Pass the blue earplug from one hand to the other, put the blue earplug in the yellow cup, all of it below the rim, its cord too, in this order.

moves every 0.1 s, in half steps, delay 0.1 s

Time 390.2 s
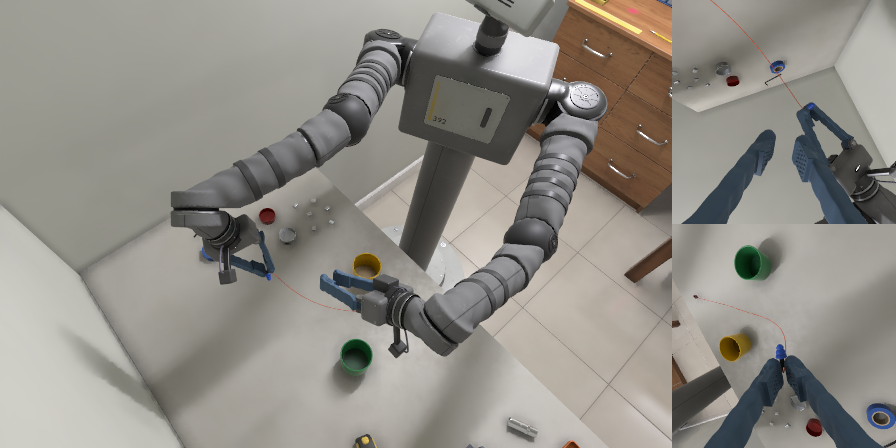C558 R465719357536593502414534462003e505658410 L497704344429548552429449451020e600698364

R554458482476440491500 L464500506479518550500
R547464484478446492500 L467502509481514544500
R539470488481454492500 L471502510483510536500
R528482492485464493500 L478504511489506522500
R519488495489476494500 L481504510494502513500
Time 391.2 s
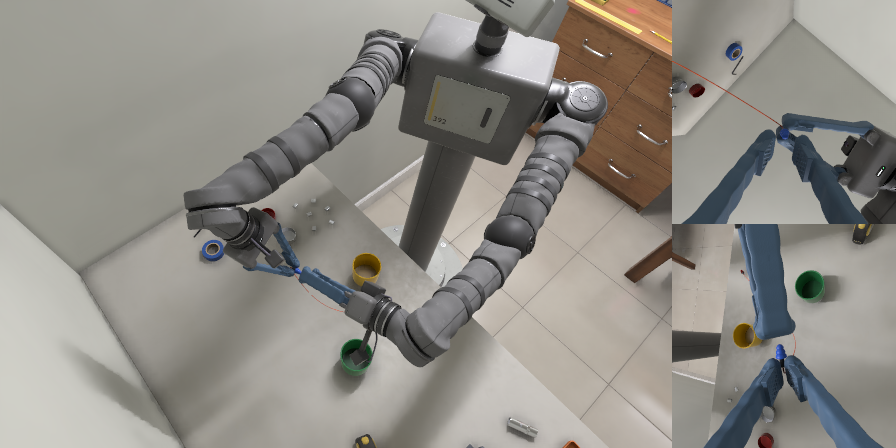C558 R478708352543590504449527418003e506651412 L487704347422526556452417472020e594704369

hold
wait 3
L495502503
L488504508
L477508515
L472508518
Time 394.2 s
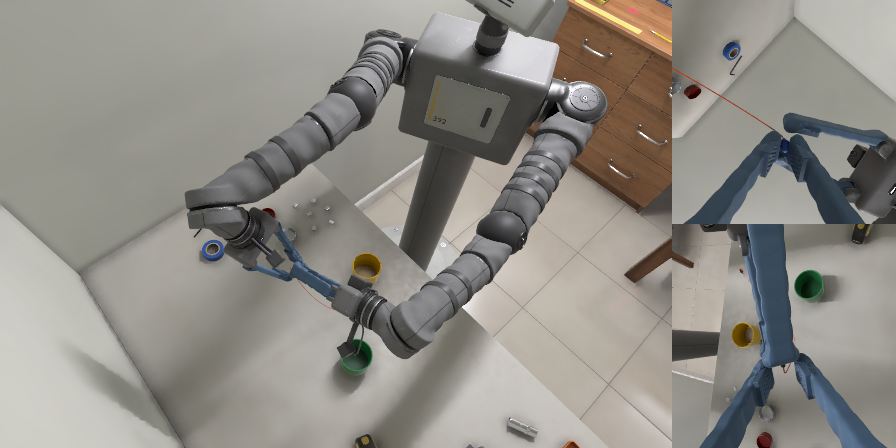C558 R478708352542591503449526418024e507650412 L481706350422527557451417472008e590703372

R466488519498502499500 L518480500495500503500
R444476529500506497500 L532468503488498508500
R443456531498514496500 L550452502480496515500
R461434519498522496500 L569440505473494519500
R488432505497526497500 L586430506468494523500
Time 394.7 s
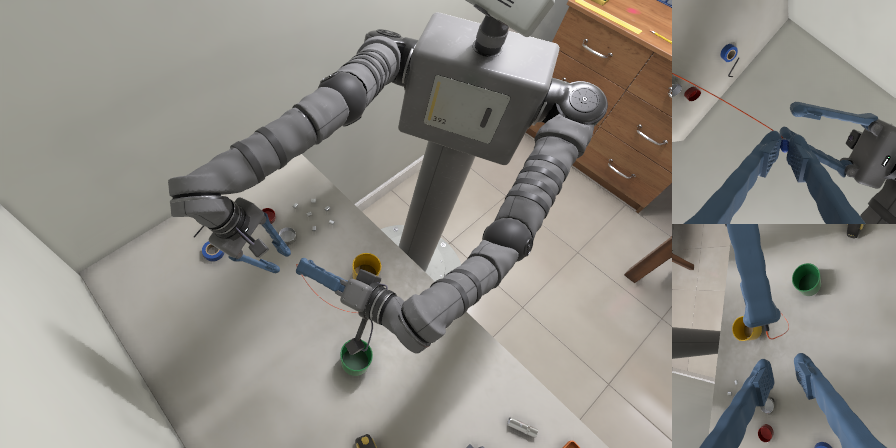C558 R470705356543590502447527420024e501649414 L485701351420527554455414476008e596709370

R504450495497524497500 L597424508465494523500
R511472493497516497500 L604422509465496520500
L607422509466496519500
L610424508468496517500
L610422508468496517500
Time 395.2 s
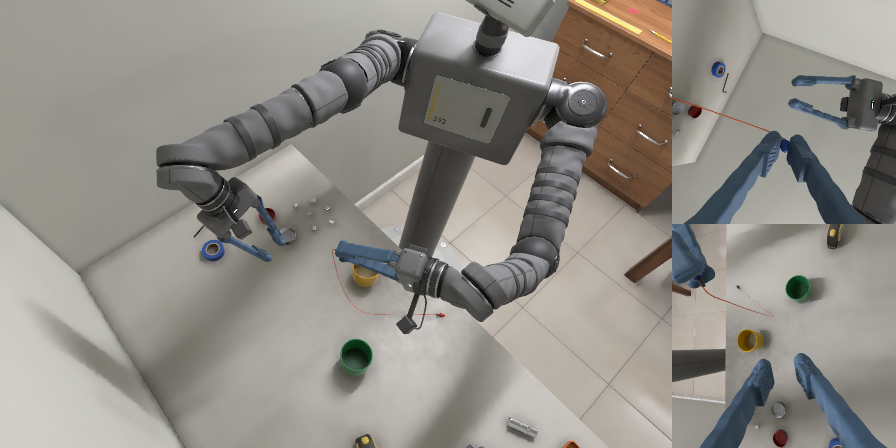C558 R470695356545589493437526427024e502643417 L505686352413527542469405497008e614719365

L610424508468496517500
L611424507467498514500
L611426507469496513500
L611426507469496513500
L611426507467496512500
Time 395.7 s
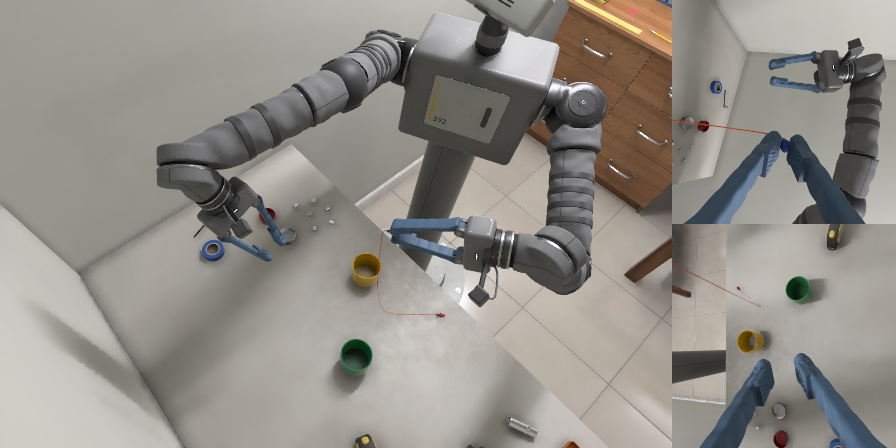C558 R470695356545589493436526427024e502643417 L529670354409526532479404519008e631719361

L611428507467496512500
L613426505465496510500
L611426507465494510500
L608428504465494510500
L604430506467494509500
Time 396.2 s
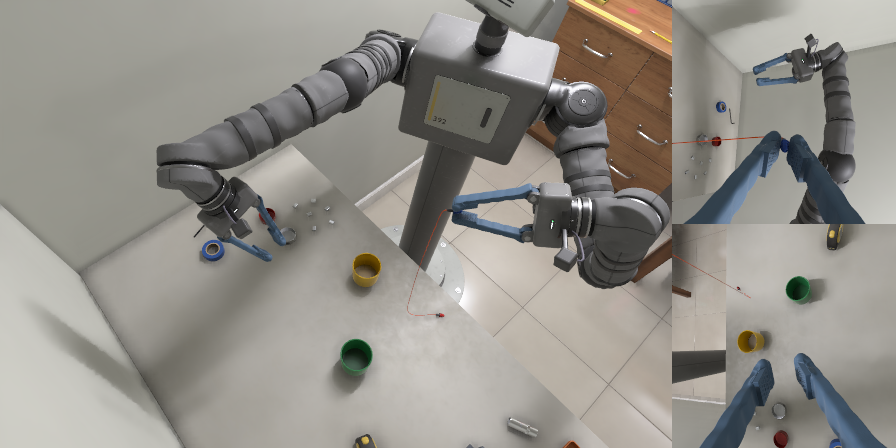C558 R470695356545589493436526427024e502643417 L552654355406525521486410542008e648712358

L591438506468496507500
L579446506472496505500
L559458505478496505500
L540472502485498503500
L523484501492498501500
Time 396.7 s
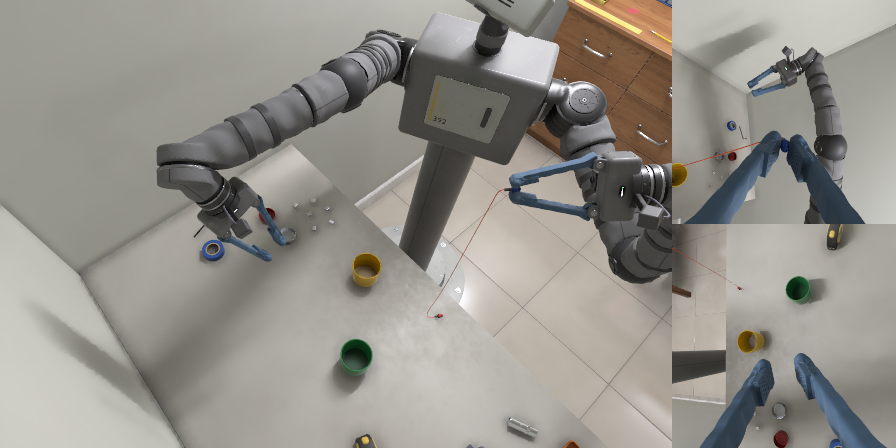C558 R470695356545589493436526427024e502643417 L571641356404524512488421560008e660705358

L510492500
hold
hold
hold
hold
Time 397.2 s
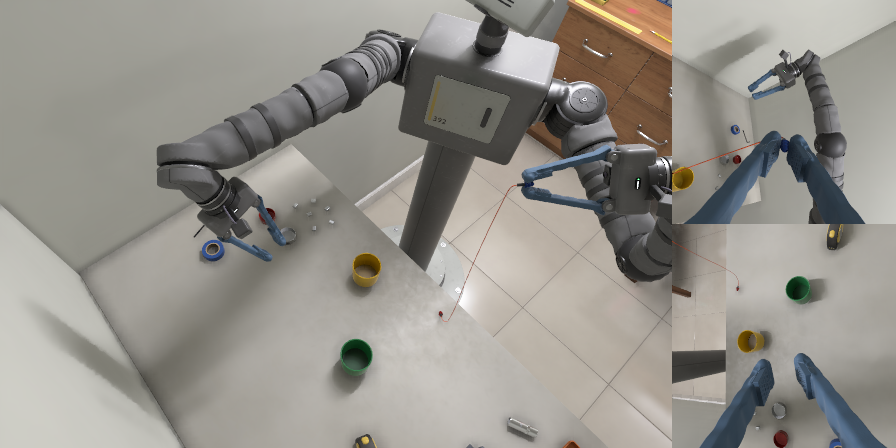C558 R470695356545589493436526427024e502643417 L574639357403524510488423563008e662703358

hold
hold
hold
hold
hold
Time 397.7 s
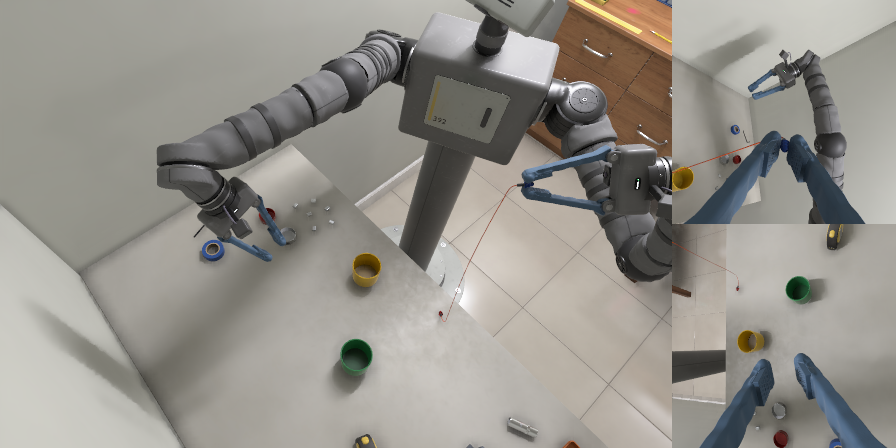C558 R470695356545589493436526427024e503643417 L574639357403524510488423563008e662703358

hold
hold
hold
hold
hold
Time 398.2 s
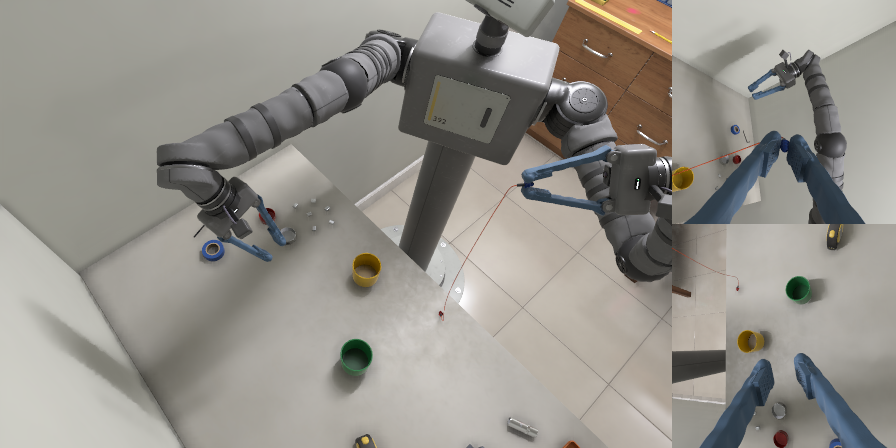C558 R470695356545589493436526427024e503643417 L574639357403524510488423563008e662703358

hold
hold
hold
hold
hold
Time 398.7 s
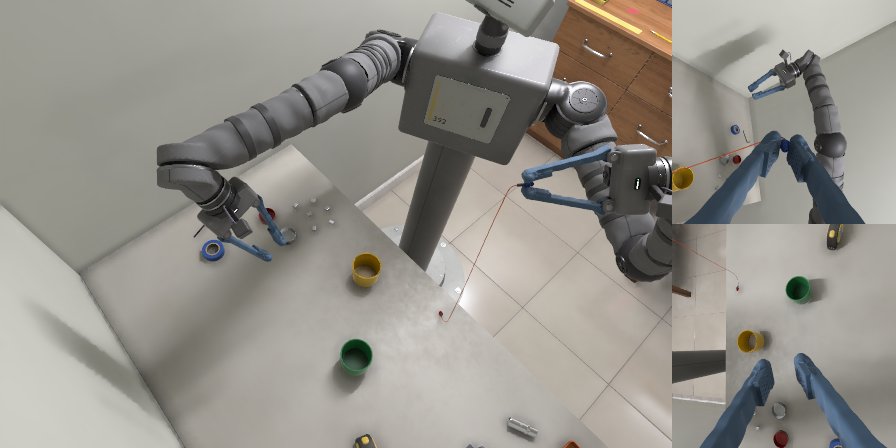C558 R470695356545589493436526427024e503643417 L574639357403524510488423563008e662703358

hold
hold
hold
hold
hold
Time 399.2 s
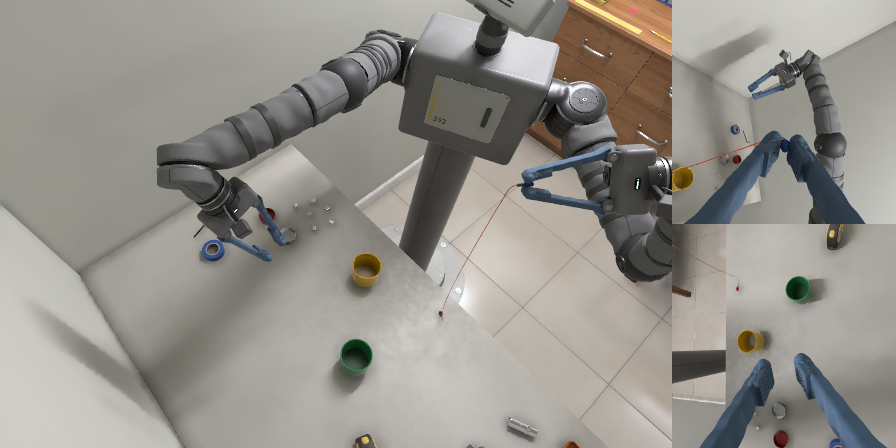C558 R470695356545589493436526427024e503643417 L574639357403524510488423563008e662703358

hold
hold
hold
hold
hold
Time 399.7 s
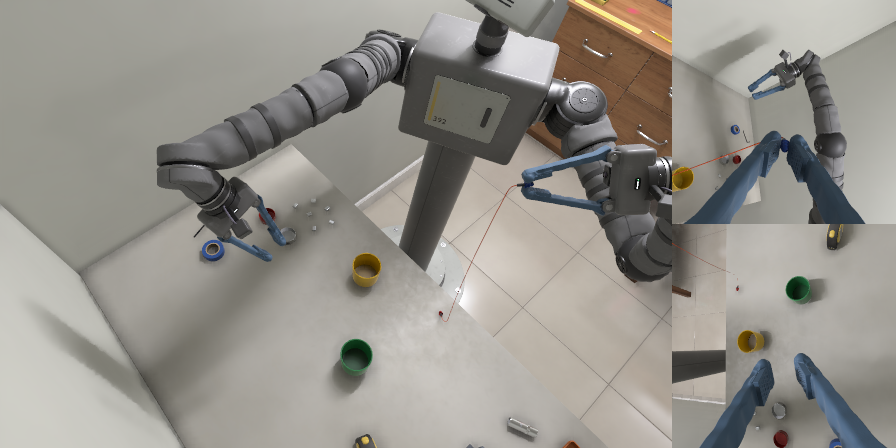C558 R470695356545589493436526427024e503643417 L574639357403524510488423563008e662703358

hold
hold
hold
hold
hold
hold
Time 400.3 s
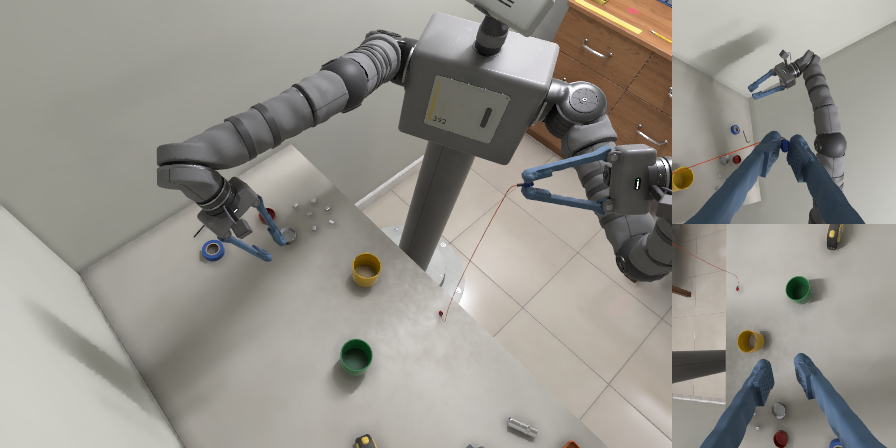C558 R470695356545589493436526427024e503643417 L574639357403524510488423563008e662703358

hold
hold
hold
L515500504e504504501
L524498509497500500500
L524482509496500499500
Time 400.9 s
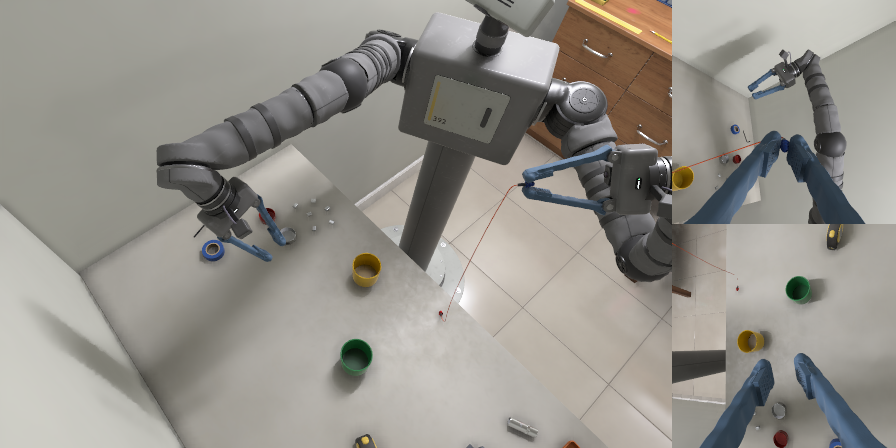C558 R470695356545589493436526427024e503643417 L575639357403524510488423563008e662703358

L509464508491502498500
L494438508487504497500
L483418512484504497500
L473406517484504497500
L465404520481504497500
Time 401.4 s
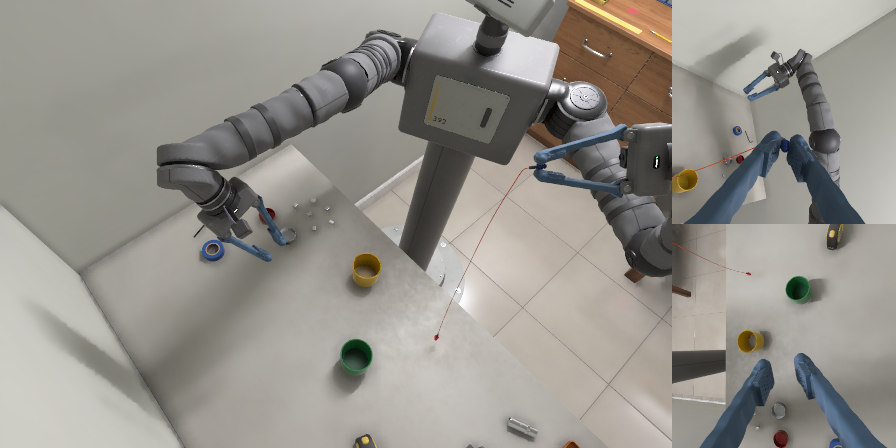C558 R470695356545589493436526427024e502643417 L575629359404526511488429569008e661694356

L455410525478506498500
L446420531477506496500
L438440537476508498500
L430462541474508497500
L425482544474508497500e425464503
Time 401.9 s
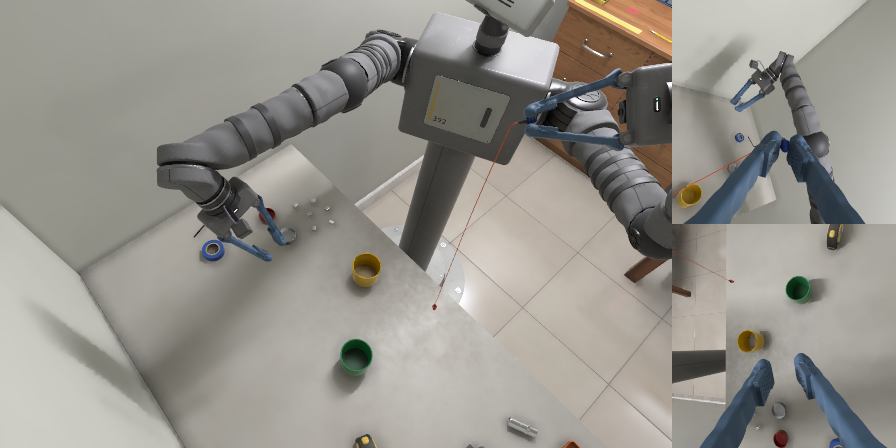C558 R470695356545589493436526427024e502643417 L565612365406531511490441580008e650673355

L422492544473508495500
L420496546473510495500
L420498546473510495500
L422498544473512495500
L422498544473512495500
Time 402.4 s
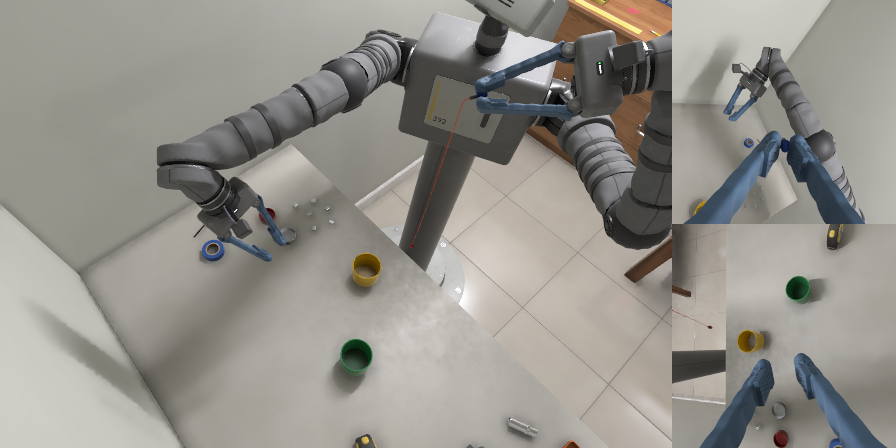C558 R470695356545589493436526427024e502643417 L548610374408537511494458591008e635665356

L427498541474512497500
L432500537475510495500
L442500532477510496500
L450500529480508496500
L460498524481508497500
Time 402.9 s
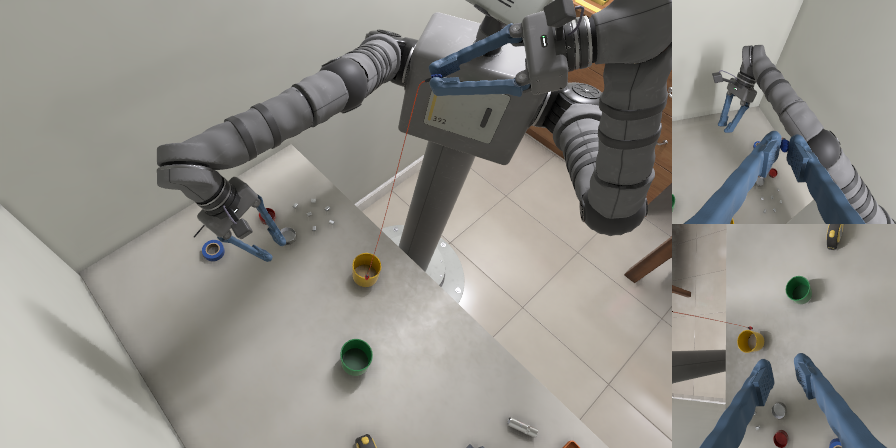C558 R470695356545589493436526427024e502643417 L533610382410543511501476597008e622659360

L469498518484508497500
L477500512486508498500
L485500508488506498500
L492500504491504498500
L496500502496502499500
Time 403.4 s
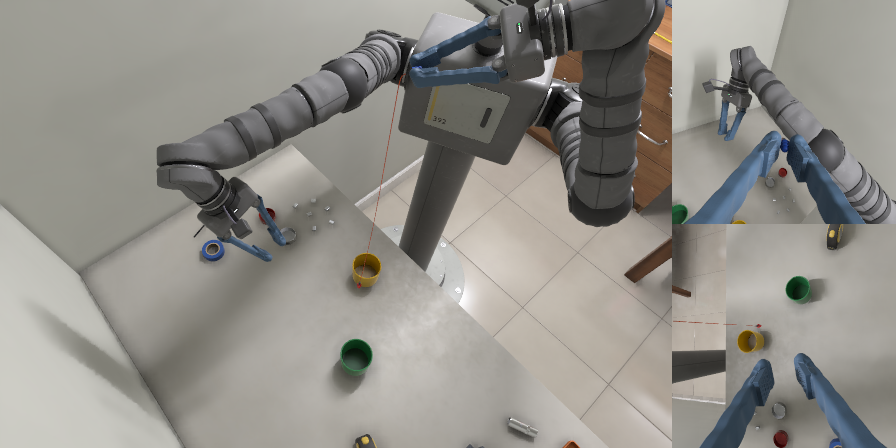C558 R470695356545589493436526427024e503643417 L528610385412546511506487599008e615657362

L499500502
hold
hold
hold
hold
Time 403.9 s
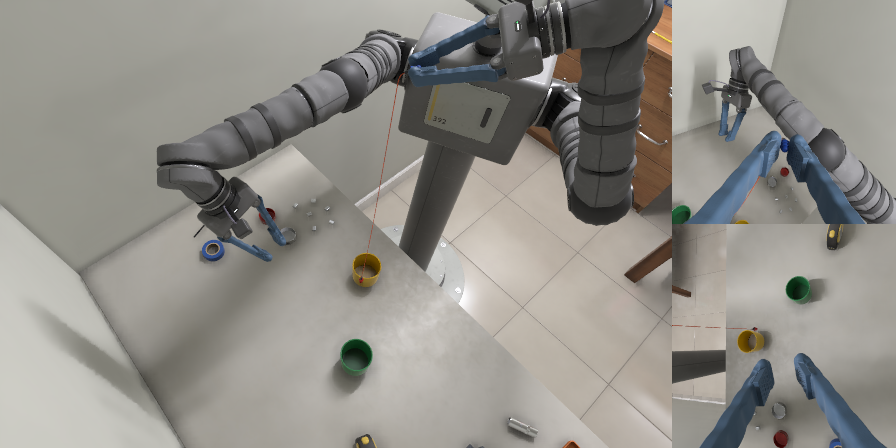C558 R470695356545589493436526427024e503643417 L527610386412546511506488599008e615656363

hold
hold
hold
hold
hold
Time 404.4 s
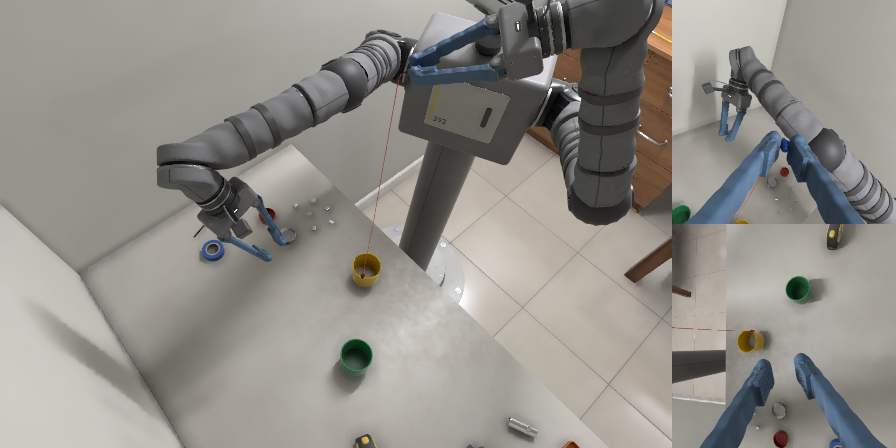C558 R470695356545589493436526427024e502643417 L527610386412546511506488599008e615656363

hold
hold
hold
hold
hold
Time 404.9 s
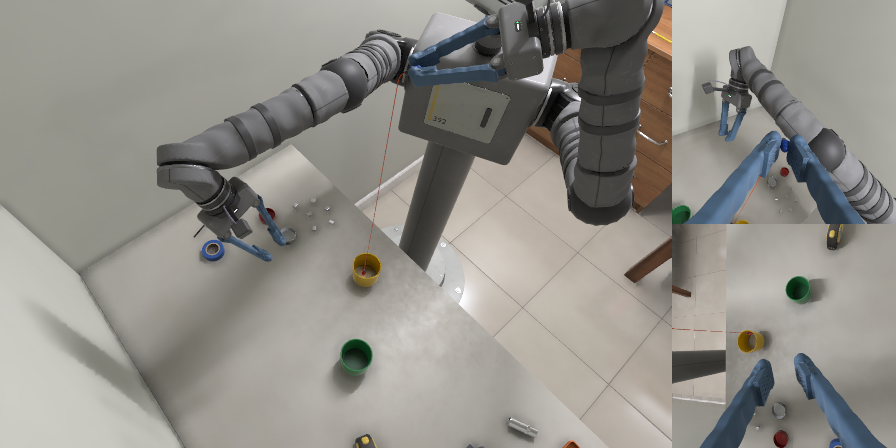C558 R470695356545589493436526427024e502643417 L527610386412546511506488599008e615656363

hold
hold
hold
hold
hold
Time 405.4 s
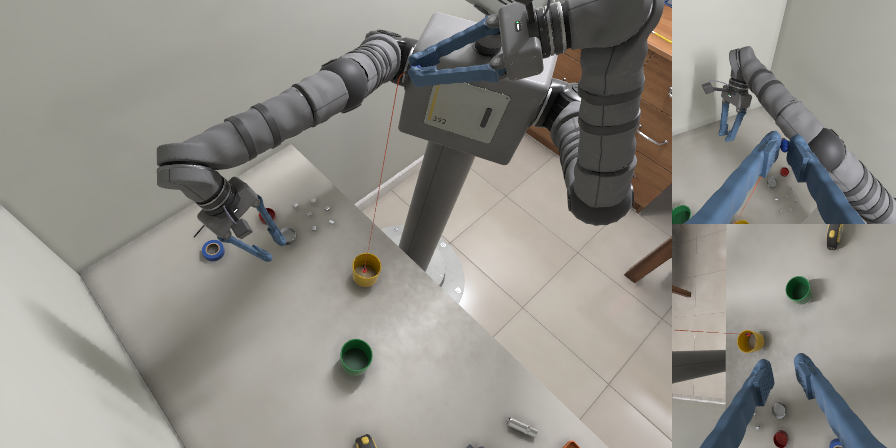C558 R470695356545589493436526427024e502643417 L527610386412546511506488599008e615656363

hold
hold
hold
hold
hold
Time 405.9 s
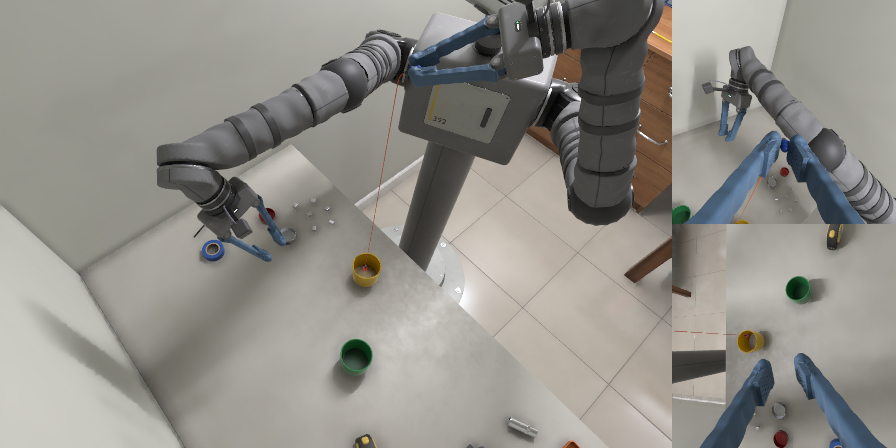C558 R470695356545589493436526427024e502643417 L527610386412546511506488599008e615656363

hold
hold
hold
hold
hold
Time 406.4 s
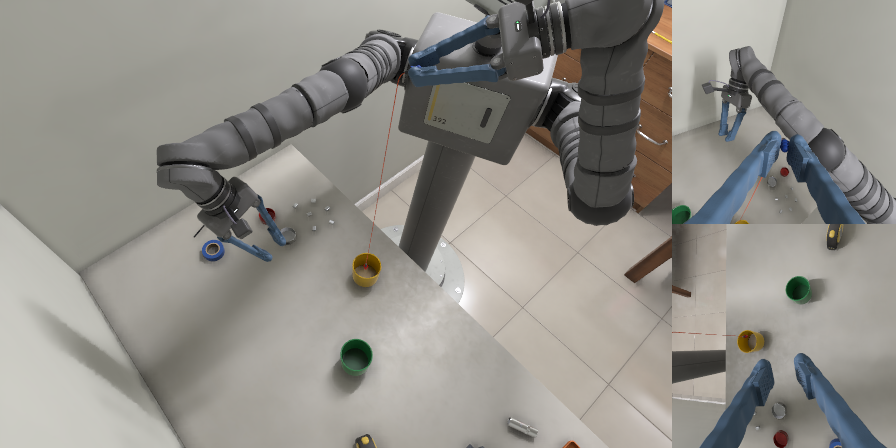C558 R470695356545589493436526427024e502643417 L527610386412546511506488599008e615656363

hold
hold
hold
hold
hold
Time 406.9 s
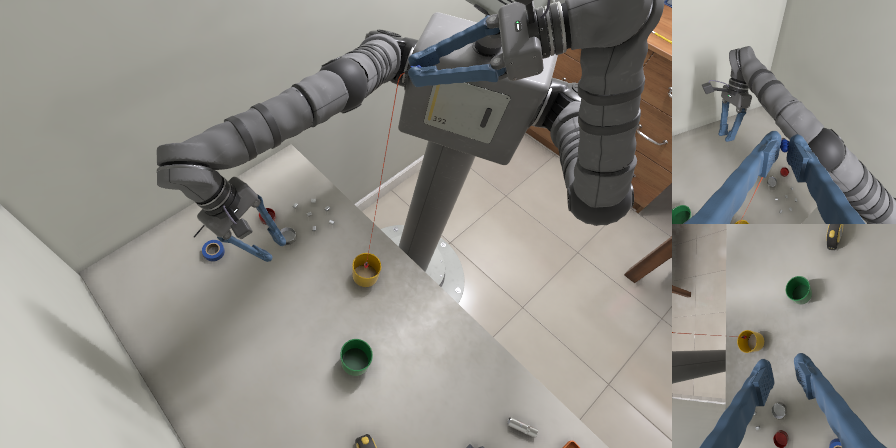C558 R470695356545589493436526427024e502643417 L527610386412546511506488599008e615656363

hold
hold
hold
hold
hold
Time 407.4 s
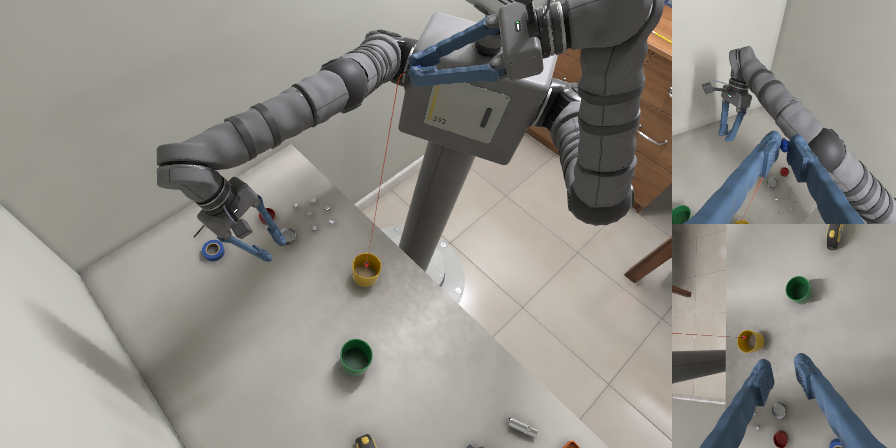C558 R470695356545589493436526427024e502643417 L527610386412546511506488599008e615656363

hold
hold
hold
hold
hold
L500526500e495526493
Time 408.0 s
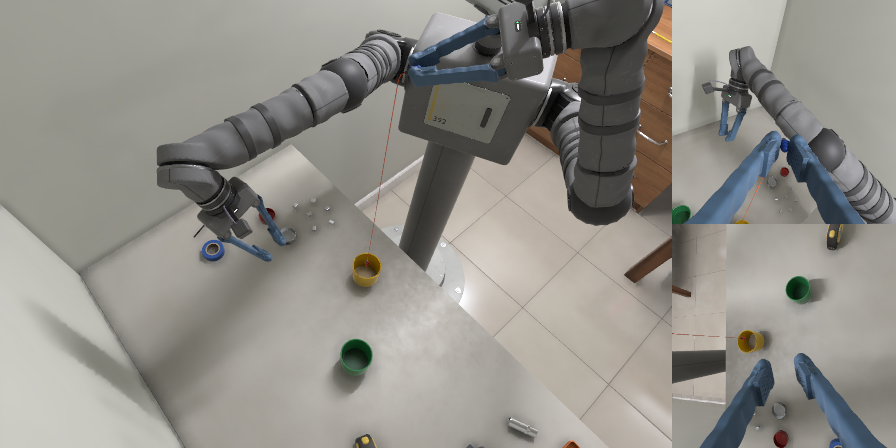C558 R470695356545589493436526427024e502643417 L527610386412546511506488599008e615656363

L500552500
L500574500
L504578493
L518568463
L535554433
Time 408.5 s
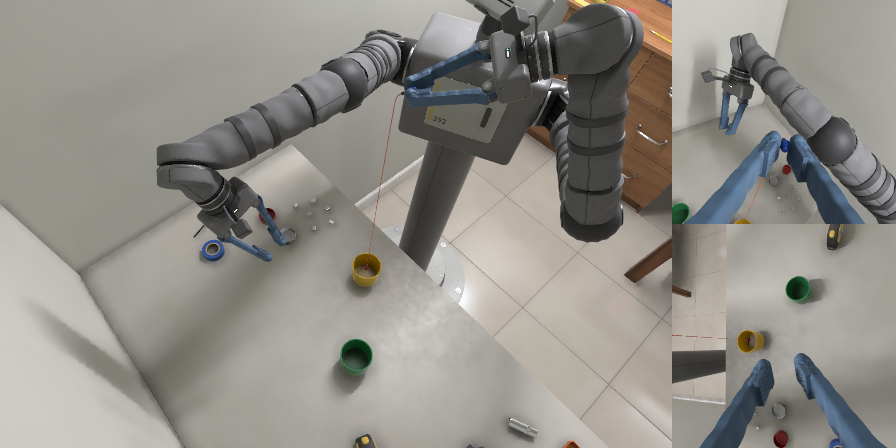C558 R470695356545589493436526427024e502643417 L528621385412546511506488599008e615666360

L558542421
L572536438e561544480
L573530496e560530485
L563526555e550514490
L535524602
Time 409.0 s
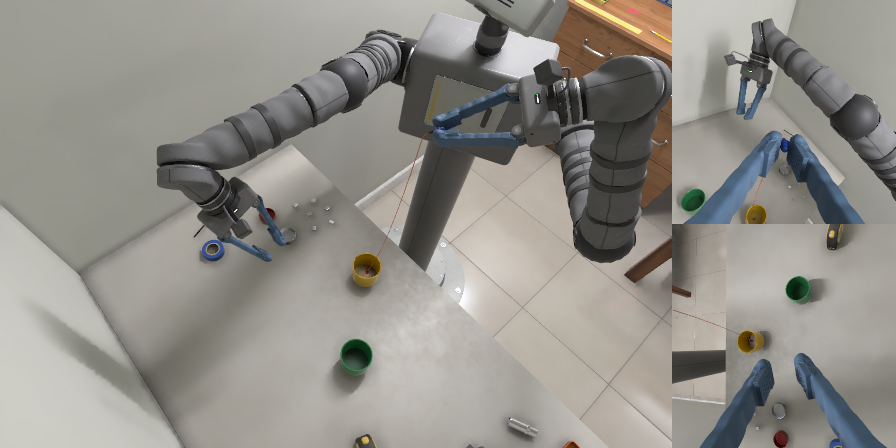C558 R470695356545589493436526427024e502643417 L540630375412545511506488599008e626677356

L505526616
L471534598
L445542569
L427548544e434532510
L414552525e423544514
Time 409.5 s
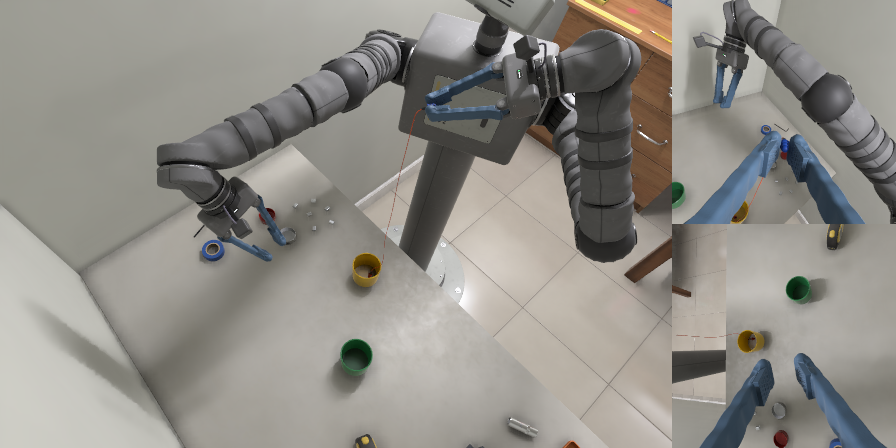C558 R470695356545589493436526427024e502643417 L538637395412546511506488599008e626677355

L402550505e418552520
L396546478e420556524
L410544443e438562521
L435542412e463564516
L480544392
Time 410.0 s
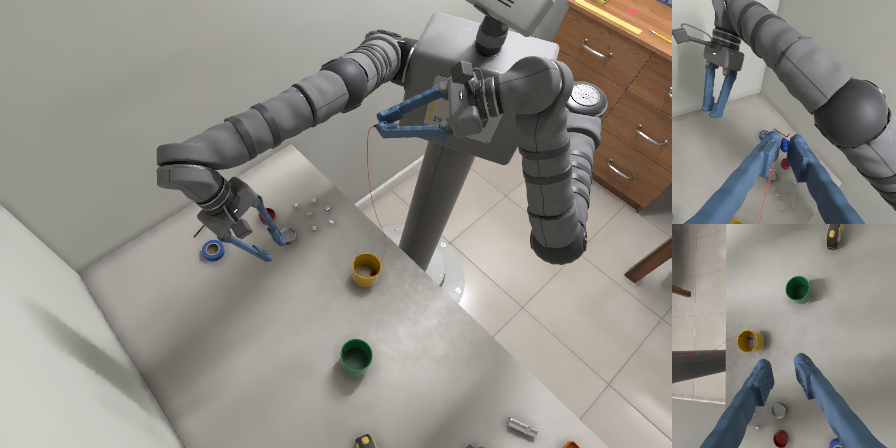C558 R470695356545589493436526427024e503643417 L518647391412547512507487599008e610687359

L523544391
L566544412
L594544443e587552483
L602546493e590550486
L589552537e579546493
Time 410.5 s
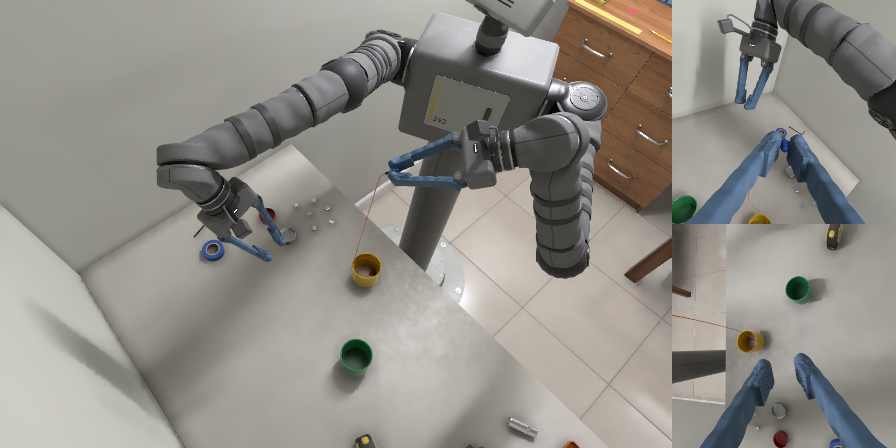C558 R470695356545589493436526427024e502643417 L527656373411545511506488599008e618700358

L558556571e552540499
L526558584e525536505
L494558576e494538511
L473558561
L460556539
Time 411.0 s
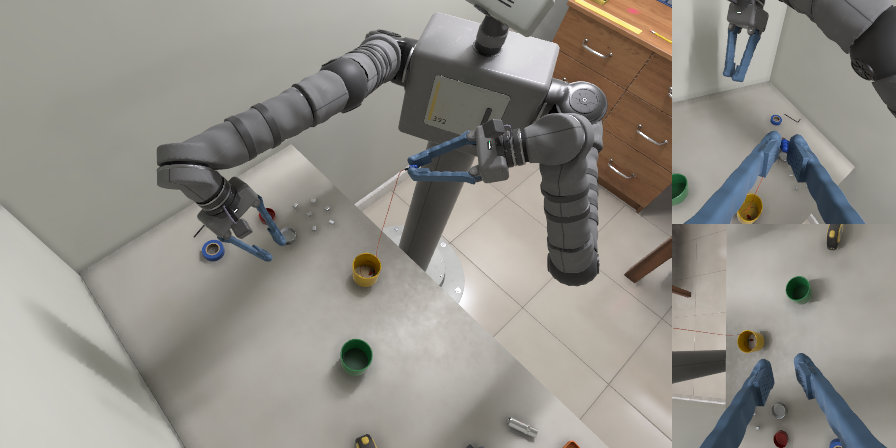C558 R470695356545589493436526427024e502643417 L535668387412546511506488599008e628710358

L458556517
L462556499
L470558486e483564530
L484558479e494566532
L494558476
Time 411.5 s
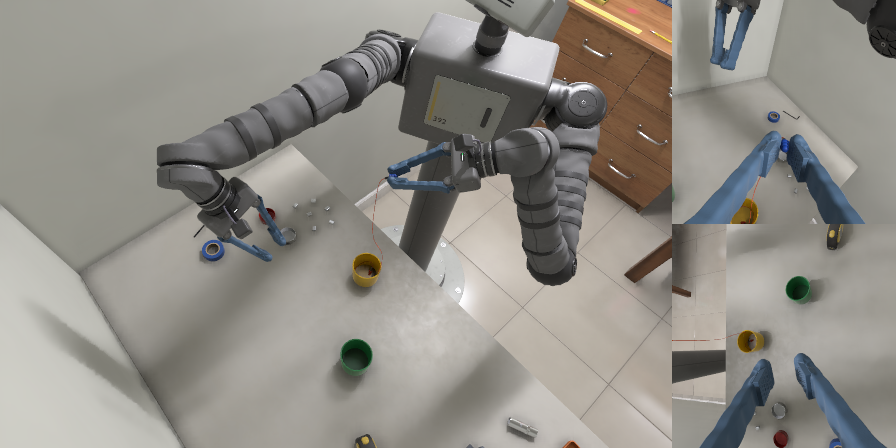C558 R470695356545589493436526427024e503643417 L527680389412546512506488599008e622721363

L501558480
L503556490
L504540495
hold
hold
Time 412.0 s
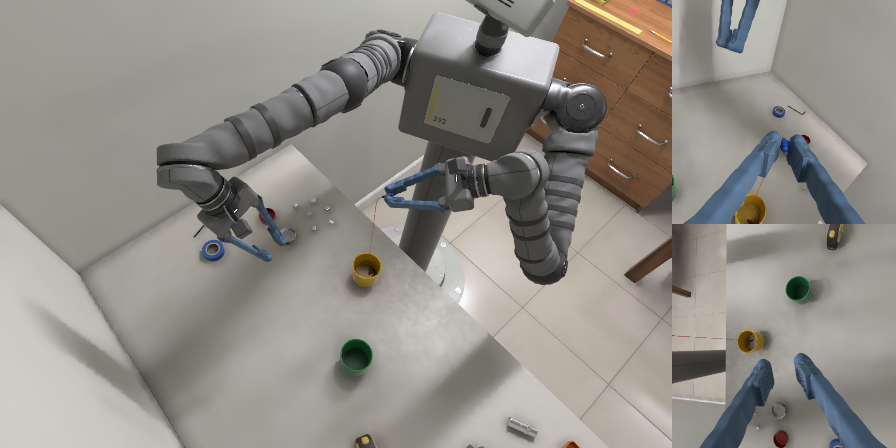C558 R470695356545589493436526427024e502643417 L527691386412546511506488599008e624733369

hold
hold
hold
hold
hold
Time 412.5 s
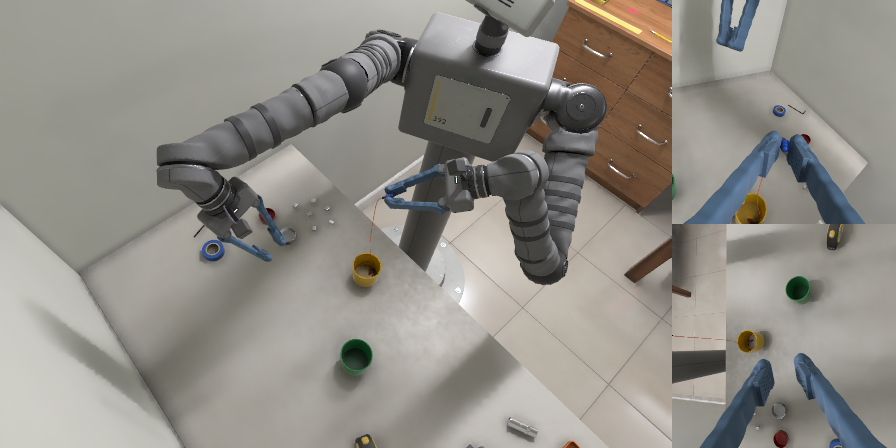C558 R470695356545589493436526427024e502643417 L528691386412546511506488599008e625734369

hold
hold
hold
hold
hold
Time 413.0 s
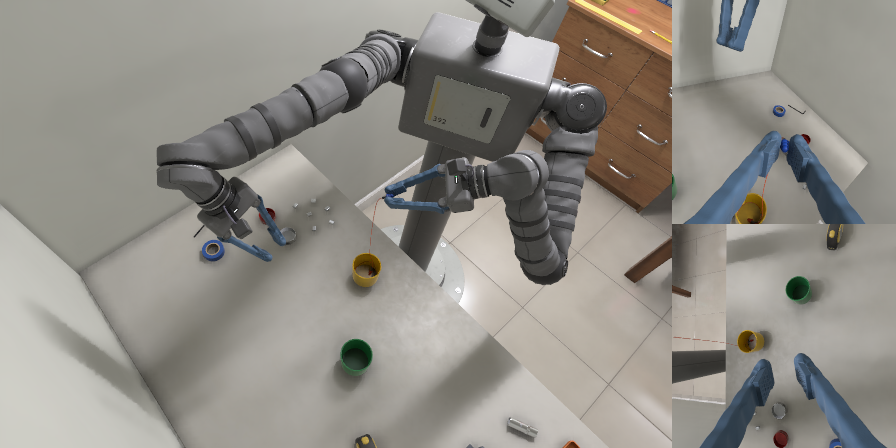C558 R470695356545589493436526427024e502643417 L528691386412546511506488599008e625734369

hold
hold
hold
hold
hold
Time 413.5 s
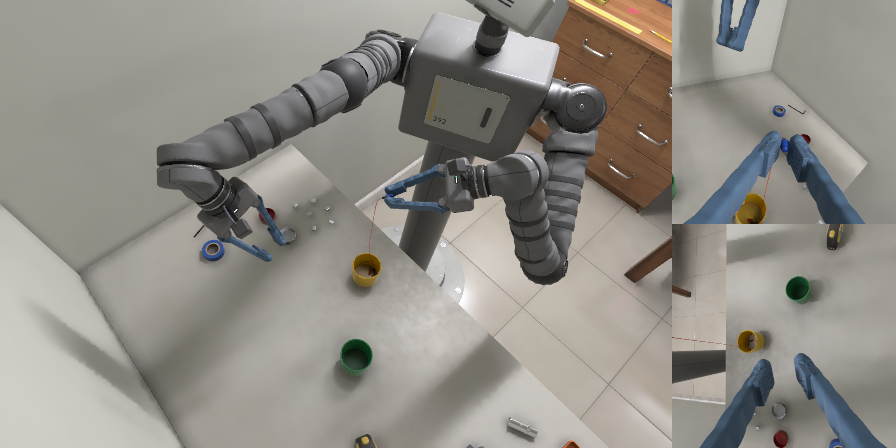C558 R470695356545589493436526427024e502643417 L528691386412546511506488599008e625734369

hold
hold
hold
hold
hold
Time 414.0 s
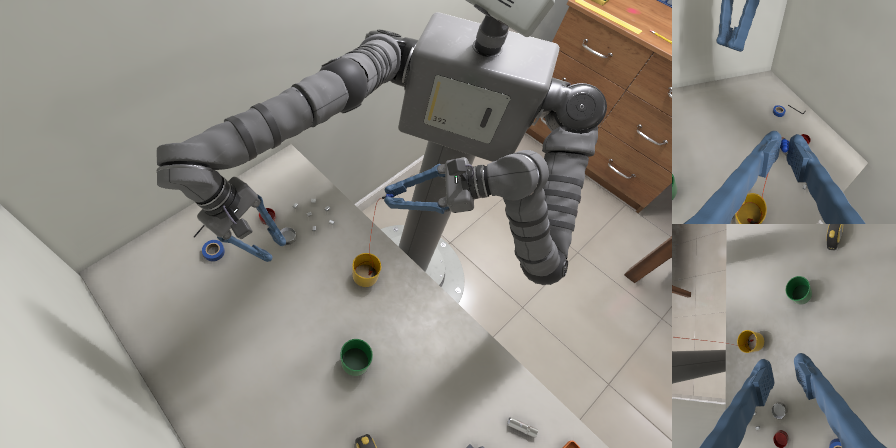C558 R470695356545589493436526427024e502643417 L528691386412546511506488599008e625734369

L483518473497502495500e489502504
L471536450495504488500e483502504
L485552446493504484500
L515554460491504482500
L541554485491504482500
L551556504491504482500
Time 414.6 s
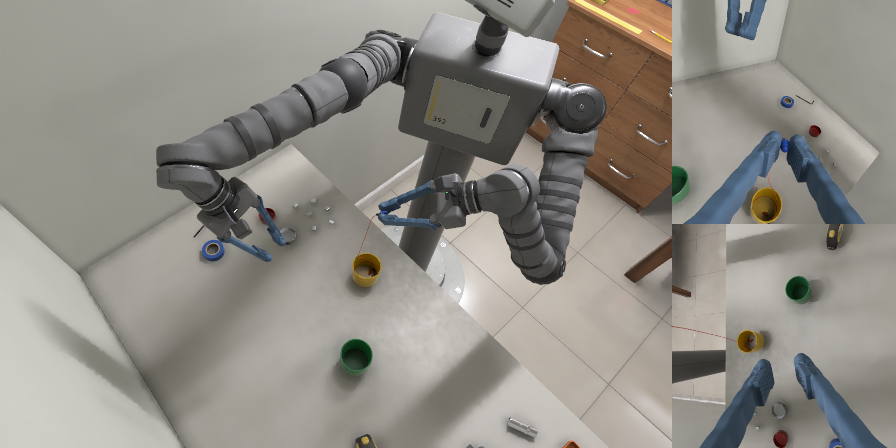C558 R470695356545589493436526427024e503643417 L525698378416553512508491599008e625734370

L548556524493506481500
L541556539493506481500
L524558549493508481500e518498497
L509558552493508481500e498498499
L489558554494508479500e479496501
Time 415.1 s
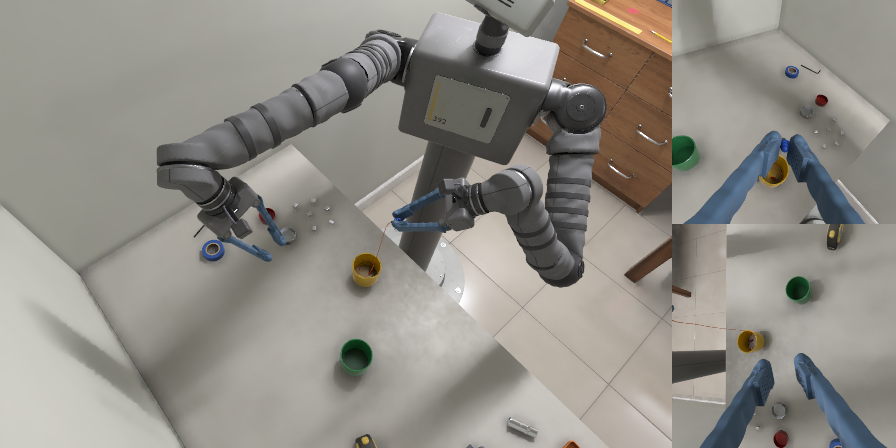C558 R470695356545589493436526427024e502643417 L534710383424564511510496599008e634734368

L476556548494508479500e464492499
L461556538493508481500
L452556523493506481500
L448558506493506481500
L450558492493508481500
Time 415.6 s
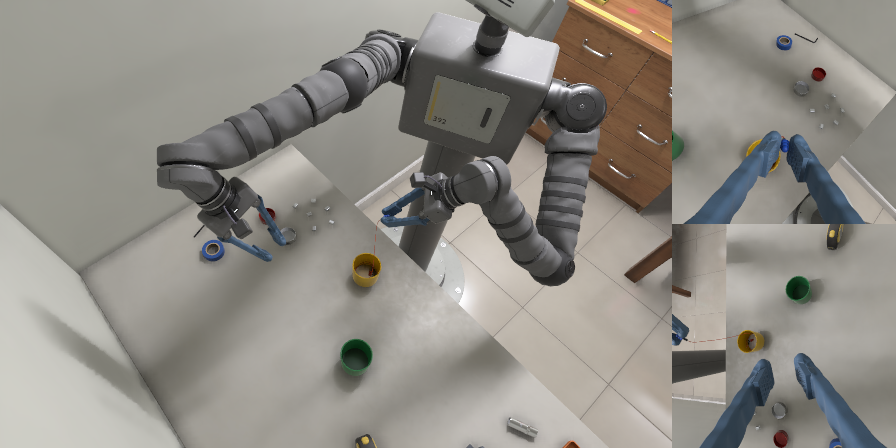C558 R470695356545589493436526427024e503643417 L529722392435575511516499599008e627733369

L458560478493508481500
L467560468493508481500e467504512
L481560461494508482500
L493560458494508482500
L506560461493508481500
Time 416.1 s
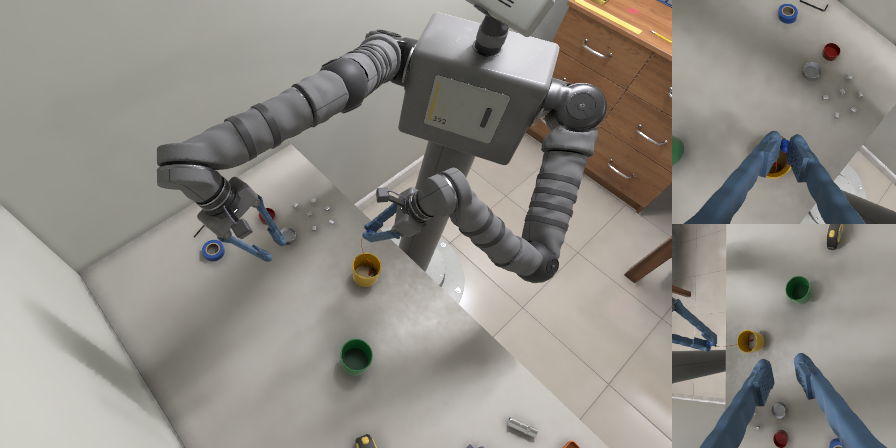C558 R470695356545589493436526427024e503643417 L521735387447584511522500598008e619733370

L518560468493508481500
L526562478493508481500
L531562487494508479500e512508502
L530564499494508479500e507508504
L525562510494510479500e502508504
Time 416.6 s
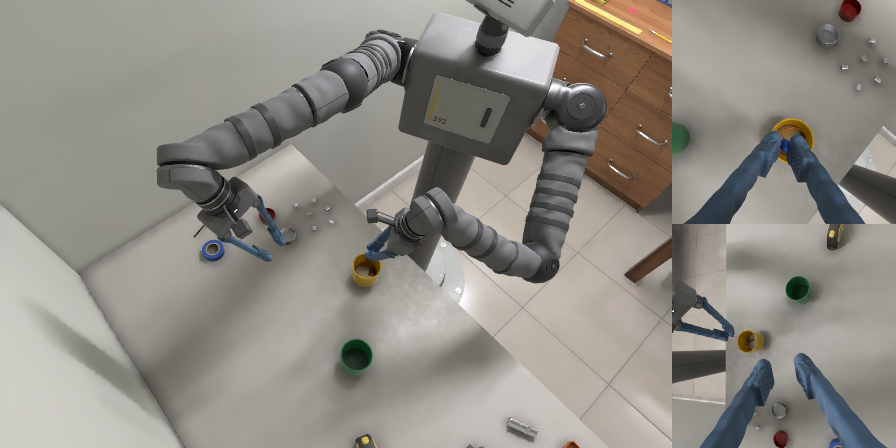C558 R470695356545589493436526427024e503643417 L524748381460591510528501596008e620734370

L519564518495510481500
L511560522495510481500
L504542517497506485500
hold
L500506503
